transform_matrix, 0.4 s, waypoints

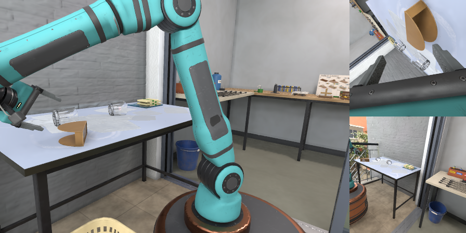R 518 379 874, 16 -88 -44, 24 46 -85, 95. Base. Camera -153 742 1015, 49 -85 -20, -86 -50 4
matrix: -0.957 0.241 0.164 0.518 -0.035 0.465 -0.885 0.379 -0.290 -0.852 -0.436 0.874; gripper: 0.095
base: 0.000 0.000 0.000

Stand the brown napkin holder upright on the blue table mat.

matrix: -0.948 0.260 0.183 0.525 -0.082 0.355 -0.931 0.325 -0.307 -0.898 -0.315 0.836
